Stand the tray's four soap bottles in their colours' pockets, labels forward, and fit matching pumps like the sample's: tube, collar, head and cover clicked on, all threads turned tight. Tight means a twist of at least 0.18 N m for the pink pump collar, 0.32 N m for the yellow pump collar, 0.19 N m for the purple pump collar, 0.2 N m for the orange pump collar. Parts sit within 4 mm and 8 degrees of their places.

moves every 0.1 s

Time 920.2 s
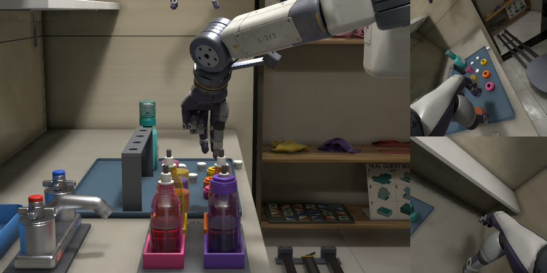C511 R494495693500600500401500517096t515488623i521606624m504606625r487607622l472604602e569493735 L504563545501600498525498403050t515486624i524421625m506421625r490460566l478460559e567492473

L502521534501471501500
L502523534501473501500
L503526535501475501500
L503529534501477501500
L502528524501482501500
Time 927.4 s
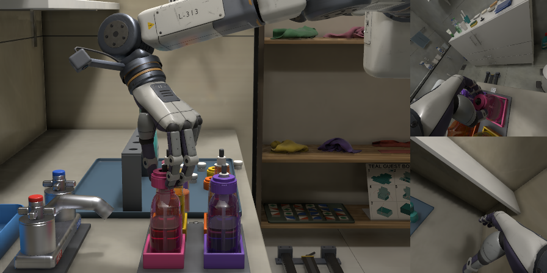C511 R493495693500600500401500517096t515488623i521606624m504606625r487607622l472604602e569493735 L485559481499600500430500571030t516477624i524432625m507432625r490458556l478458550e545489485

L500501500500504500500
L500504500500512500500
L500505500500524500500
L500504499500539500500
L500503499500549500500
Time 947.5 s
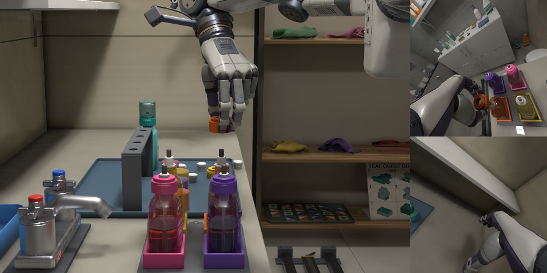C511 R494495693500600500401500517096t515488623i521606624m504606625r487607622l472604602e569493735 L507544509500600501462500592030t515476624i524430625m506432625r490457556l478458551e555482478

L499512495
hold
hold
hold
L501500500
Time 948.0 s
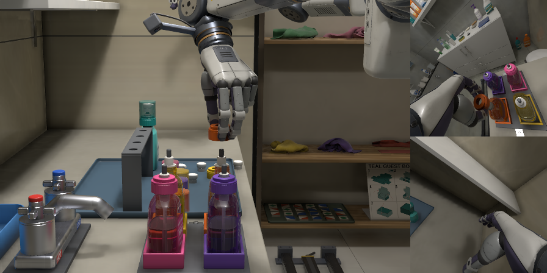C511 R494495693500600500401500517096t515488623i521606624m504606625r487607622l472604602e569493735 L506547509500600500462500592030t515476624i524430625m506432625r490457556l478458551e555482478

hold
hold
hold
L500506500
L500512500
L501517500
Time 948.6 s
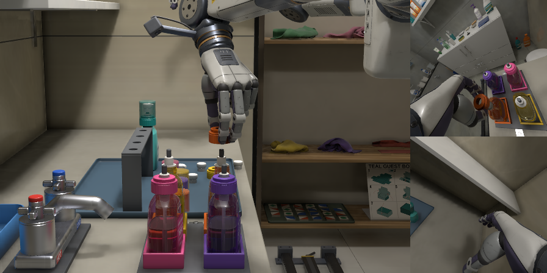C511 R494495693500600500401500517096t515488623i521606624m504606625r487607622l472604602e569493735 L507549509500600500462500592030t515476624i524430625m506432625r490457556l478458551e555483478

L501518501
L501517501
L500514500
L500512500
L500511500
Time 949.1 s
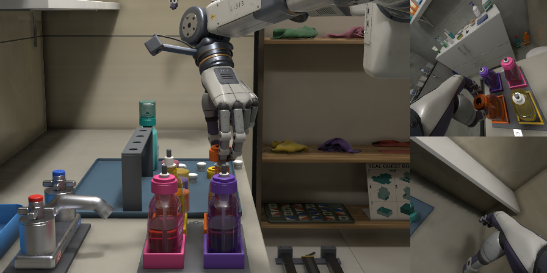C511 R494495693500600500401500517096t515488623i521606624m504606625r487607622l472604602e569493735 L507556509500600500462500592030t515476624i524430625m506432625r490457556l478458551e553484479

L500508500
L500504500
L501500499
hold
L502500498
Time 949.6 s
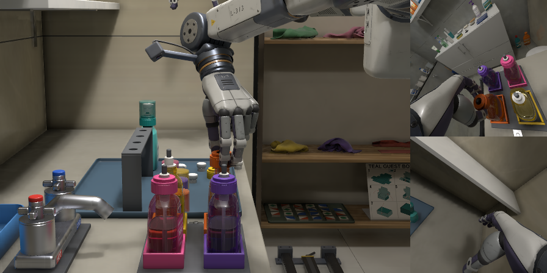C511 R494495693500600500401500517096t515488623i521606624m504606625r487607622l472604602e569493735 L507558509500600500462500592030t515476624i524430625m506432625r490457556l478458551e553485479

L501500499
L500502500
L500503500
L500503500
hold
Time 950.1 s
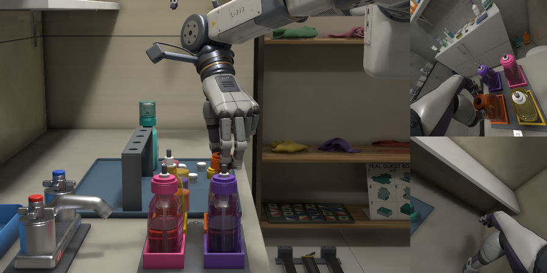C511 R493495693500600500401500517096t515488623i521606624m504606625r487607622l472604602e569493735 L507559508500600500462500592030t515476624i524430625m506432625r490457556l478458551e553485479

hold
hold
L500502500500504500500
L500504500500512500500
L500506500500525500500
L500504500500539500500
